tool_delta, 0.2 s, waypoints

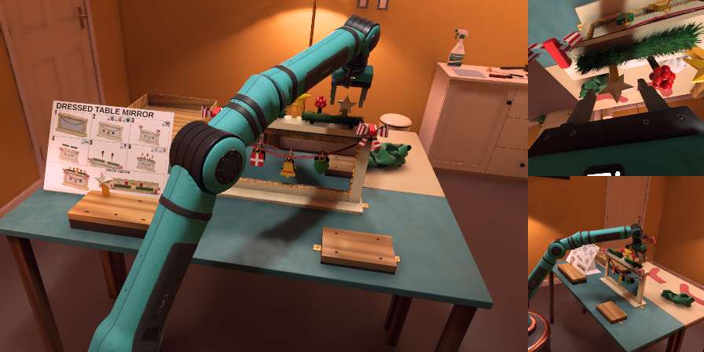R 272 384 1144, 6 93 37, -99 0 15, 74. Base. Camera 739, 3 50 87, 100 -5 0

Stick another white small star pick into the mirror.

R505511465500500500500 B500500500
